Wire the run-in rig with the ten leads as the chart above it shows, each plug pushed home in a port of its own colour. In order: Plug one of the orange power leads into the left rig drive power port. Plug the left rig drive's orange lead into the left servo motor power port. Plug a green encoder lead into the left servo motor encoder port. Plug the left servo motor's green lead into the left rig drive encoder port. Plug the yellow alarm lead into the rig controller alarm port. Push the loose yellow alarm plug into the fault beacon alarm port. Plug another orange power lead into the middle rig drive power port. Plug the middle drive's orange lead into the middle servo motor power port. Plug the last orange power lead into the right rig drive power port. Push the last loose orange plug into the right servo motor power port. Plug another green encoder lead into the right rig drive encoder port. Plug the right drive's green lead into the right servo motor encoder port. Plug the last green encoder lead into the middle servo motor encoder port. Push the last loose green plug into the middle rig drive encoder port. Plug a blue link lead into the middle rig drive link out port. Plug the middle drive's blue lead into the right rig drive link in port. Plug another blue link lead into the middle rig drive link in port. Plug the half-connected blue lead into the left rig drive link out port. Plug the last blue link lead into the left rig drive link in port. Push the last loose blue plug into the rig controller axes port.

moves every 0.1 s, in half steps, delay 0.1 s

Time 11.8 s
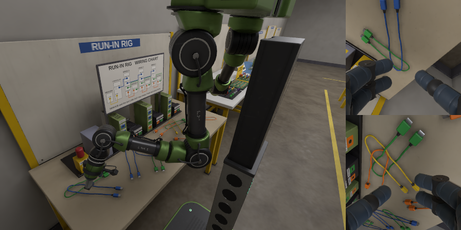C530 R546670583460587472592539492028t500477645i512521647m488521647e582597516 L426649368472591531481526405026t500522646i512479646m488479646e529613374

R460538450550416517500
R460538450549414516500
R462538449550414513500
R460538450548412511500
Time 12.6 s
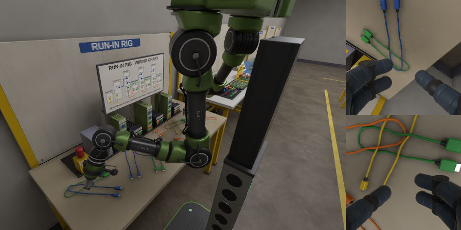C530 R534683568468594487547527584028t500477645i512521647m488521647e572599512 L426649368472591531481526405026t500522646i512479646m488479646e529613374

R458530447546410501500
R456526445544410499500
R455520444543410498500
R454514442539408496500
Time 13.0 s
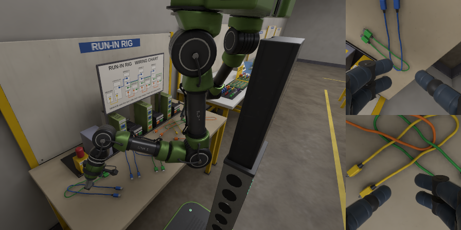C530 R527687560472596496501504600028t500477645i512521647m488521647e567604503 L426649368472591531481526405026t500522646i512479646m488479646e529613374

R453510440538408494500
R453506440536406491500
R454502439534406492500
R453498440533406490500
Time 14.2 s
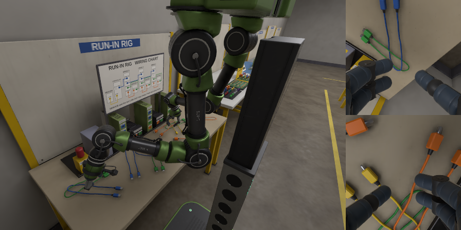C530 R505688534482598505402482498028t500477645i512521647m488521647e562611476 L426649367472591531481526405026t500522646i512479646m488479646e529613374

R454498442511400492500
R454496442510400493500
R456494441508400494500
R457494440508400497500
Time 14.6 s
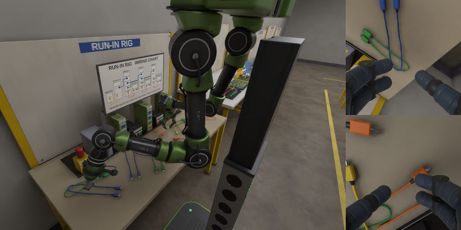C530 R497688524485599501416488447028t500477645i512521647m488521647e563612471 L426649367472591531481526405026t500522646i512479646m488479646e529613374

R456492441506400498500
R457492440504400499500
R457490440506400501500
R459488438504400502500
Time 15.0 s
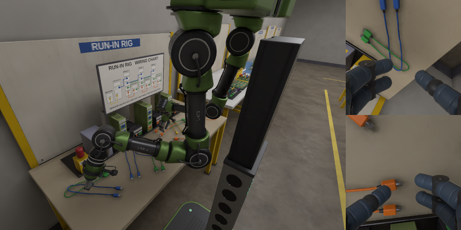C530 R490687515487599496456491411028t500477645i512521647m488521647e567613467 L426649367472591531481526405026t500522646i512479646m488479646e529613374

R462488439505400504500
R462486439504400505500
R462486439504400505500
R460484437505400506500
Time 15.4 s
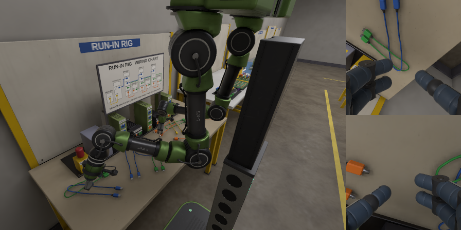C530 R484685505489599491509492401028t500477645i512521647m488521647e571614464 L426649367472591531481526405026t500522646i512479646m488479646e529613374

R460484437505402506500
R462484439508402507500
R462484443508406507500
R468488447506414505500
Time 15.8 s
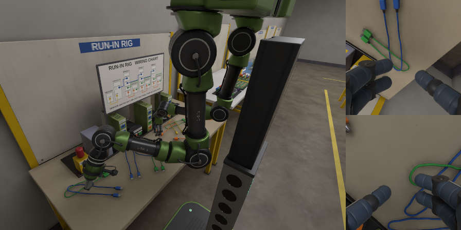C530 R477683496492599490558496419028t500477645i512521647m488521647e574614463 L426649367472591531481526405026t500522646i512479646m488479646e529613374

R477490462504440505500
R487494480502466503500
hold
hold
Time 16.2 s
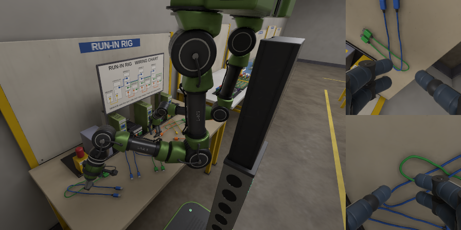C530 R474682491493599490577499436028t500477645i512521647m488521647e574614463 L426649367472591531481526405026t500522646i512479646m488479646e529613374

hold
hold
R498498491501488502500
R494496485501478502500
R494496485501478502500
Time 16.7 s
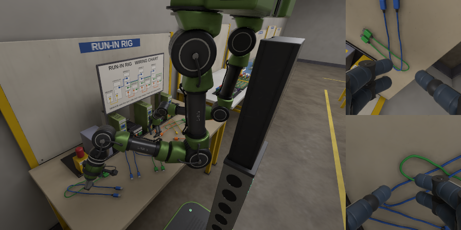C530 R474682491493599490579499439028t500477645i512521647m488521647e574614463 L426649367472591531481526405026t500522646i512479646m488479646e529613374

hold
hold
hold
hold
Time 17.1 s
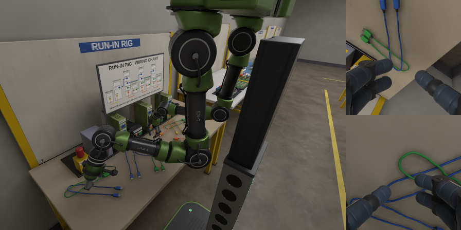C530 R473682489493599489584500445028t500477645i512521647m488521647e574614463 L426649367472591531481526405026t500522646i512479646m488479646e529613374

B500499500
B500492500
B500479500
R505498504500500500500 B500464501
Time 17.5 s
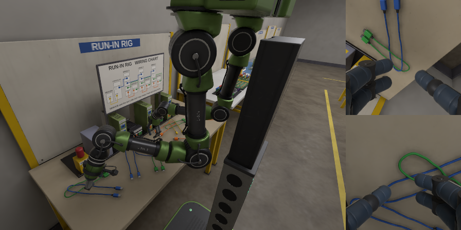C530 R474681491494599490584500445028t500477645i512521647m488521647e576614465 L427650369472591531481527406026t500522646i512479646m488479646e531613377

R509500508 B500452501
B500444501
R506500505 B501439501
B501440501
